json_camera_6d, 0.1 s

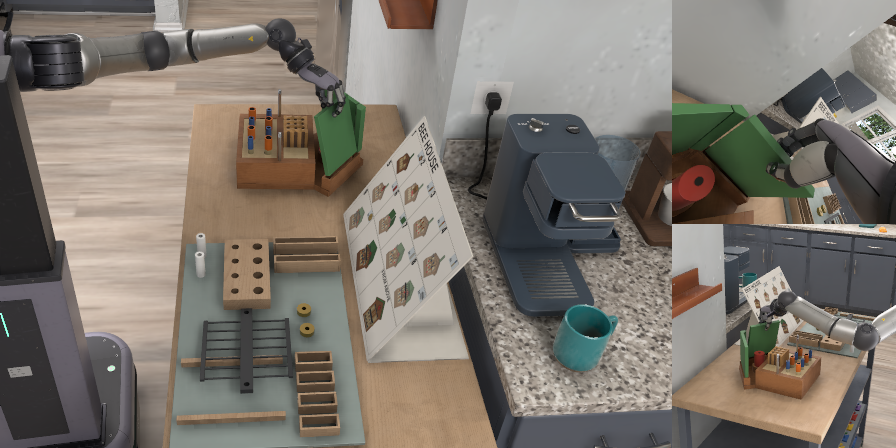R -8 -256 1674, 15 85 51, 84 16 -51, 7, tips 13 29 104, 20 49 105, 6 48 105, -8 36 46. Base. Camera 1897, 6 -76 -65
{"arm": {"position": [-0.008, -0.256, 1.674], "rotation": [0.517, -0.507, 0.690, 0.843, 0.164, -0.512], "gripper": 0.007, "thumb": [0.013, 0.029, 0.104], "index": [0.020, 0.049, 0.105], "middle": [0.006, 0.048, 0.105], "ring": [-0.008, 0.036, 0.046]}, "base": [0.000, 0.000, 0.000]}

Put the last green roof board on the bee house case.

{"arm": {"position": [-0.010, -0.252, 1.678], "rotation": [0.510, -0.507, 0.695, 0.845, 0.145, -0.514], "gripper": 0.000, "thumb": [0.014, 0.043, 0.100], "index": [0.019, 0.043, 0.102], "middle": [0.005, 0.041, 0.101], "ring": [-0.008, 0.036, 0.047]}, "base": [0.000, 0.000, 0.000]}
